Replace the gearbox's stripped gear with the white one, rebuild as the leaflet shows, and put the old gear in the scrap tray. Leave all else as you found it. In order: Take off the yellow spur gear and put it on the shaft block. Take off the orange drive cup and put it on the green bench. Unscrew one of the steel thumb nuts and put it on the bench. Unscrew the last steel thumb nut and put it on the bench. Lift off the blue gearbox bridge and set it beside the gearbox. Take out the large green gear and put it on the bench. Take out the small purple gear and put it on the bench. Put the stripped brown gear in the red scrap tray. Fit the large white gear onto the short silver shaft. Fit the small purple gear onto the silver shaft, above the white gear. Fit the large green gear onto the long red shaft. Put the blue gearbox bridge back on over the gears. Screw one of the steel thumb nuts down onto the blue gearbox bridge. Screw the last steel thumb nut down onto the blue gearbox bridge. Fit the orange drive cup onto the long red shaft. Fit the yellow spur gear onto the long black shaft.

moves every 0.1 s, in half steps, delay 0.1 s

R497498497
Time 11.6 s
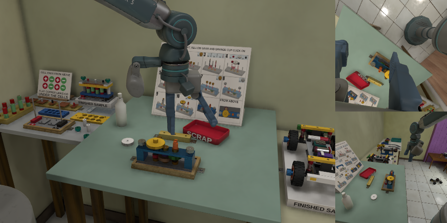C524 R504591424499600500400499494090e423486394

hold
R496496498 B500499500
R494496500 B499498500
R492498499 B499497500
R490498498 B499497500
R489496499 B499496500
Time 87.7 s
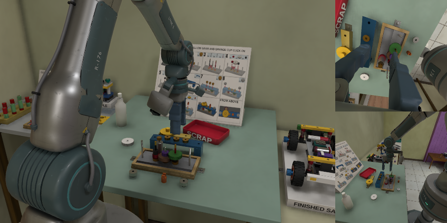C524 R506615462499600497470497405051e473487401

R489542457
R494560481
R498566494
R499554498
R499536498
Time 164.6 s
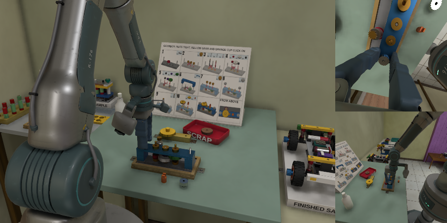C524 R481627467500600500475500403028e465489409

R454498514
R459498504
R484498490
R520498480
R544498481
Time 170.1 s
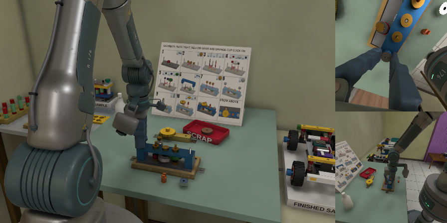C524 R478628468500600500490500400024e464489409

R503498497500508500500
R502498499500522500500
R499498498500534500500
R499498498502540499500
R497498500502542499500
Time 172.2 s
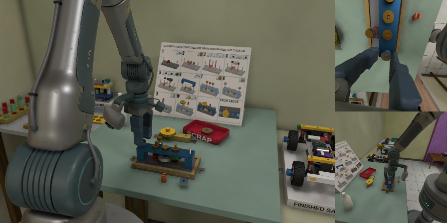C524 R477622468500600500451500413030e462487405

R520436475500496500500
R541454456500492500500
R561476439499488498500
R573488429499486498500
R579496424499486498500
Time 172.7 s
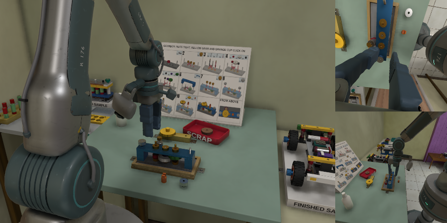C524 R490612456500600501458500409030e464482391

R581500422499486498500
R578504425499486498500
R569514430499488498500
R554532446499490498500
R532554467
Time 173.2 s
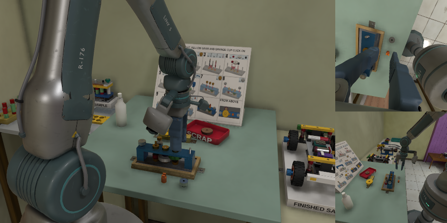C524 R509615438499600501469501405030e470481386

R514574485
R503588495
R499580496
R497556497
R496534495
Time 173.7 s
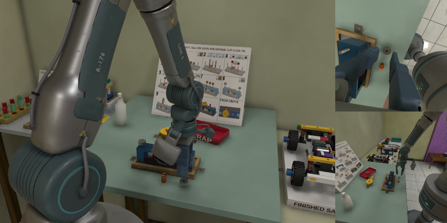C524 R511636437499600500470500405030e481488399

R497518497
R497508497
hold
hold
R499498498
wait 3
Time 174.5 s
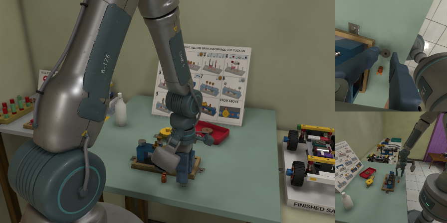C524 R511639436500600500470500405030e483490401

R499510498
R499522498
R500526500500498500500
R500520500
R499514498
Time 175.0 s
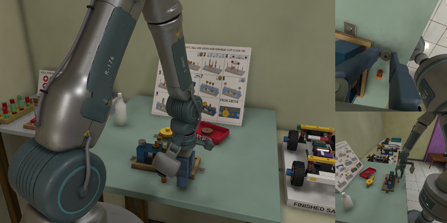C524 R511644437500600500470500405030e486493405

R497508497
R499502498
hold
R497498500500500500495
R497498500
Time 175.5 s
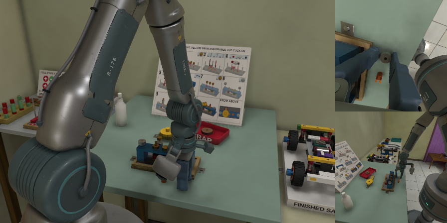C524 R511645437500600500470500405030e487494406

hold
hold
R499498498502500499496
hold
hold
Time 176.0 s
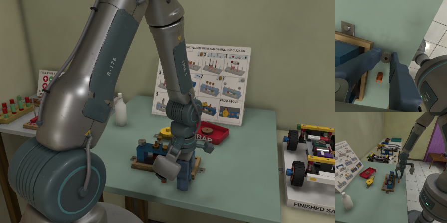C524 R511645437500600501470501405024e487494406

hold
R497478497
R497454497
R499422496
R499402496
R499396498
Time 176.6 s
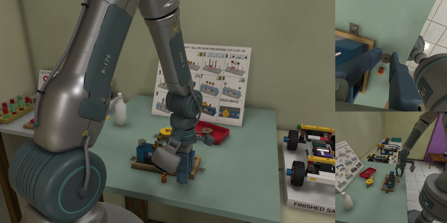C524 R511633437500600501470501404024e479486395

R500406506
R508428528
R513454549
R520482572
R522504581
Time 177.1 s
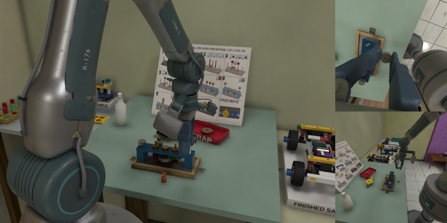C524 R513615444500600500470500405024e474484391

R518520561500500500500
R509524532
R502520509
R499512498
R497504497
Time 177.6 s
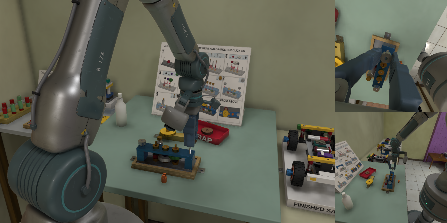C524 R517620456500600500470500404024e479488400

hold
hold
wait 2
R499500498
R499504498
R497508497
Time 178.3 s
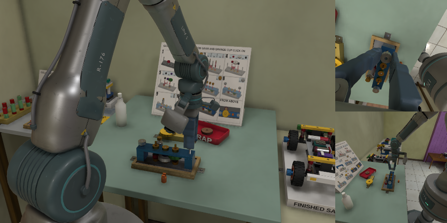C524 R517621456500600500470500404024e479489401

R497508497
R497508497
R497506497
R497506497
R499506498
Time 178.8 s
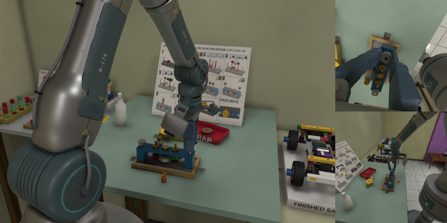C524 R517624456500600500470500404024e480489402

R499508498
R499508498
R497506497
R497504497
hold
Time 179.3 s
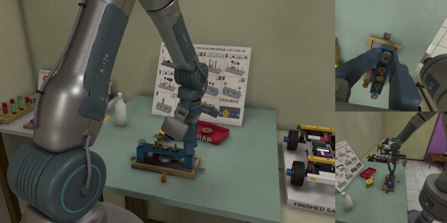C524 R517627456500600500470500404024e481490403

hold
hold
R499496498500500500503
hold
R497498500
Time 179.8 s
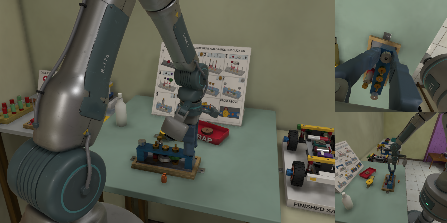C524 R517627456500600500470500404027e481491404

R498500501
R493500504
R481500506
R476498502
R482498494
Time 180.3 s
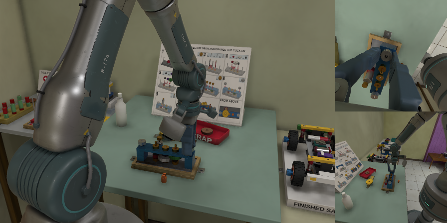C524 R514627457500600500470500405027e480491404

R504498483
R533498477
R541498483
R526498496
R495498510
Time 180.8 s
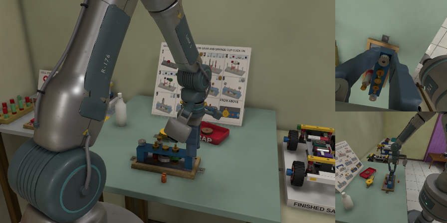C524 R520627455500600500470500404027e483491403

R462498517
R454498511
R470498496
R503498485
R534496478
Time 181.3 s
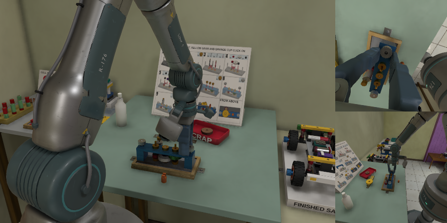C524 R514627456500600500470500404028e480490404

R541498483
R526498496
R495498510
R462496517
R454498511
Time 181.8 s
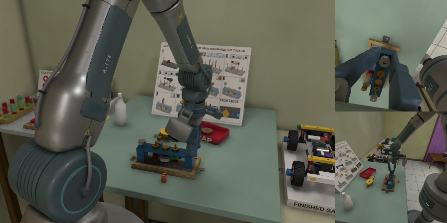C524 R517627456500600500470500404027e481491404

R470498496
R504498483
R536496477
R541498483
R524498498
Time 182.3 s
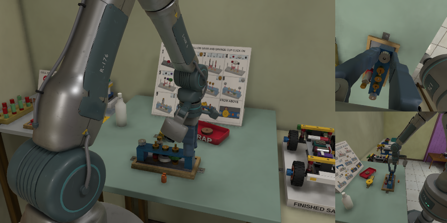C524 R519627455500600500471500404028e482491403

R495498510
R462498517
R454498511
R470498496
R504498483
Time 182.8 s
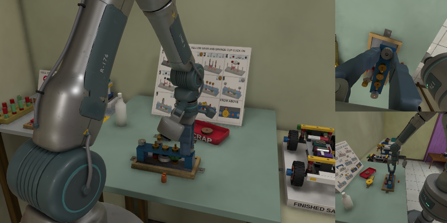C524 R513627457500600500470500404027e479490404

R536496477
R541498483
R524498498
R495498510
R462498517
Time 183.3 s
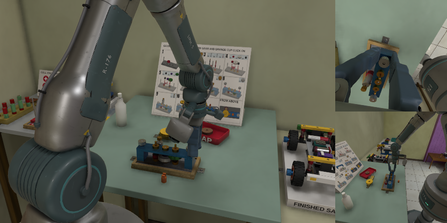C524 R519627455500600500470500404027e482491404

R454498511
R470498496
R504498483
R536496477
R541498483
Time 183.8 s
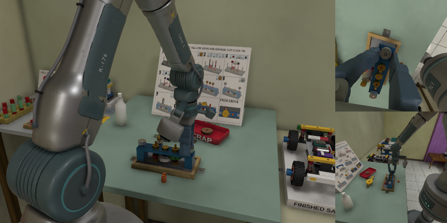C524 R517627455500600500471500404028e481490403

R526498496
R494498508
R462498517
R454498511
R470496496
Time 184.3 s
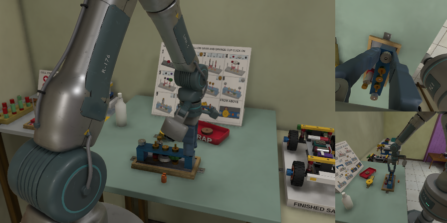C524 R514627457500600500470500405027e480491404

R504498483
R536498477
R541498483
R526498496
R495498510
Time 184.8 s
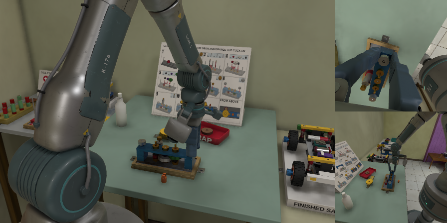C524 R520627455500600500470500404027e483491403

R462498517
R454498511
R470498496
R503498485
R534498478
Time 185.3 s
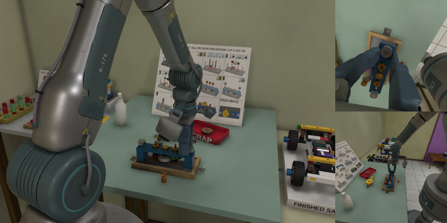C524 R514627456500600500470500404028e480490404

R541498483
R526498496
R510498505
hold
hold
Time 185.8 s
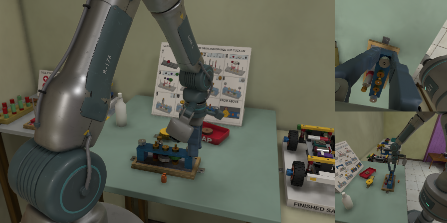C524 R520627455500600500470500404027e483491404

hold
R472498508
R451498513
R459498504
R485496489
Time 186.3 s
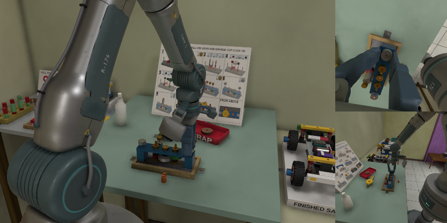C524 R513628457500600500470500404027e480491404

R521496479
R543498479
R535498488
R511498504
R478498514
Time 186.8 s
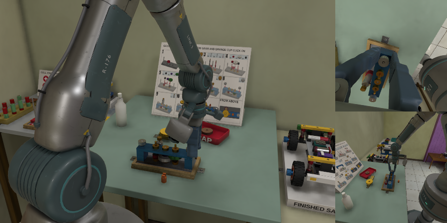C524 R520627455500600500470500404027e483491404

R455498515
R461498504
R484498490
R520498480
R543498479
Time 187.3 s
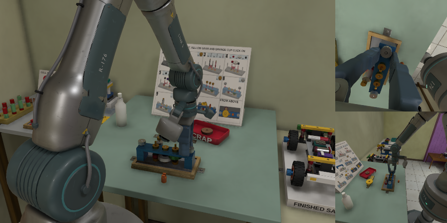C524 R515627456500600500471500404028e480490404

R535498488
R511498504
R478498514
R455498515
R461498504
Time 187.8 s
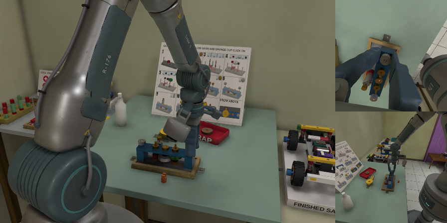C524 R516628457500600500470500404027e481491405

R484498490
R520498480
R543498479
R535498488
R513498502
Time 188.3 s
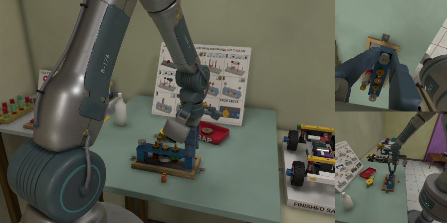C524 R520628454500600500471500404027e483491403

R478496514
R453498516
R460498506
R485498489
R521496479
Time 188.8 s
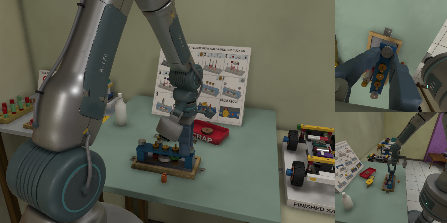C524 R513628456500600500470500404028e480490404

R543496479
R535498488
R511498504
R478498514
R455498515
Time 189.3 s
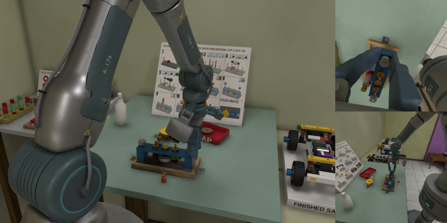C524 R518628456500600500470500404027e482491404

R461498504
R484498490
R520498480
R543498479
R535498488
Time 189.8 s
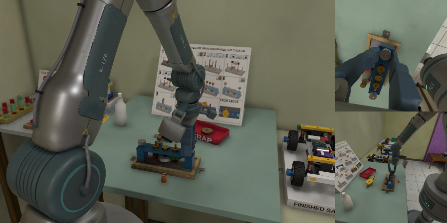C524 R518628455500600500471500404028e482491403

R513498502
R478498514
R453498516
R460498506
R484498490
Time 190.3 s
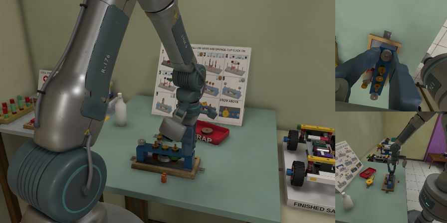C524 R514628457500600500470500404027e480491405

R520496480
R544496478
R538498489
R513500502
R478498514
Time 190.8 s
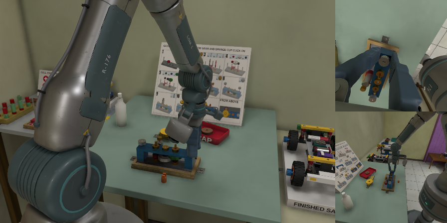C524 R520628455500600500470500404027e483491404

R453498516
R460498506
R484498490
R521496479
R544498478
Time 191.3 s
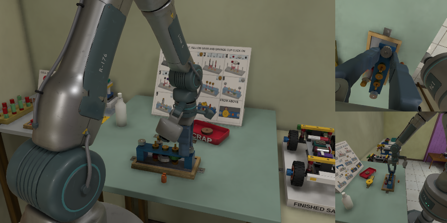C524 R515628456500600500471500404028e480490404

R536500490
R513498502
R478496514
R452498515
R459498504
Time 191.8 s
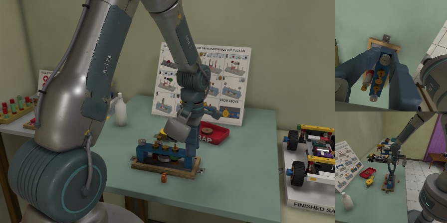C524 R516628457500600500470500404027e481491405

R479498491
hold
R499498490
hold
hold
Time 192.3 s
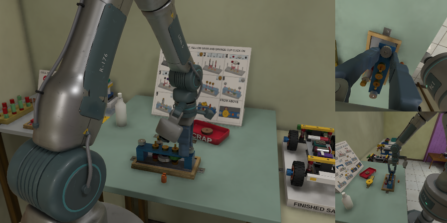C524 R513628456500600500471500404028e480490404

R522498486
R544498481
R538498489
R514498504
R479498513
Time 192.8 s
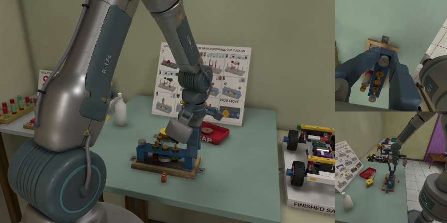C524 R520628455500600500470500404027e483491404

R455498515
R460498503
R485498489
R520498480
R543498479
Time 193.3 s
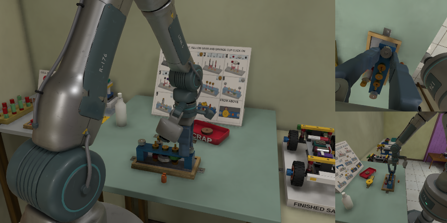C524 R515628456500600500471500404028e480490404

R536498490
R513498502
R479498513
R455498515
R461498504
